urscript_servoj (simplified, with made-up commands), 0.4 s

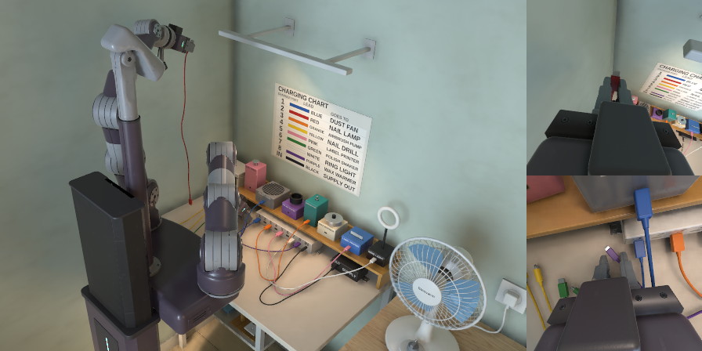R joints -47 65 -7 93 -78 25 119, 496 148 20, 56 -1 -83, -1 -100 1, 22. L joints 28 -19 -4 86 12 53 -19, 378 319 675, 87 28 -42, 26 -96 -11, 15. Torso joints 661. Base. Camera -642 -956 1154, 64 57 -51, 69 -73 4
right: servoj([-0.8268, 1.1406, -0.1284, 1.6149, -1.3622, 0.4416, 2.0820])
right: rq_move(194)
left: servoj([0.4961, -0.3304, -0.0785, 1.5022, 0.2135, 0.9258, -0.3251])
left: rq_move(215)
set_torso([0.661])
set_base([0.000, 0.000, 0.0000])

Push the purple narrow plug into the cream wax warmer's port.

right: servoj([-0.8419, 1.1324, -0.1376, 1.6076, -1.2920, 0.4434, 2.0198])
right: rq_move(195)
left: servoj([0.4962, -0.3301, -0.0790, 1.5012, 0.2137, 0.9268, -0.3250])
left: rq_move(255)
set_base([0.000, 0.000, 0.0006])
